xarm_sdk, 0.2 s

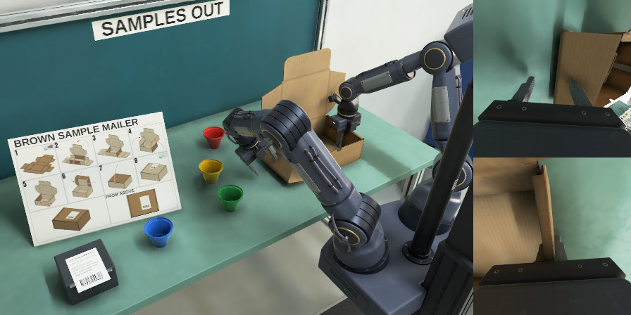R 454 -136 17, 1 1 -100, -1 -100 -1, 9. L 453 208 55, 0 -50 -86, -1 -86 50, 69. Base. Camera -478 917 923, 68 -44 -59, -53 -85 2
right.set_servo_cartesian([454.1, -135.9, 16.7, -179.7, -0.5, -0.6])
right.set_gripper_position(71)
left.set_servo_cartesian([453.0, 208.3, 54.9, 149.9, -0.4, -0.7])
left.set_gripper_position(533)
base.move(0.0, 0.0, 0.0)

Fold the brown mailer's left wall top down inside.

right.set_servo_cartesian([453.8, -133.8, 12.8, -179.3, 0.0, -0.4])
right.set_gripper_position(2)
left.set_servo_cartesian([453.4, 167.6, 79.3, 142.9, -0.1, -0.6])
left.set_gripper_position(538)
base.move(0.0, 0.1, 0.0)
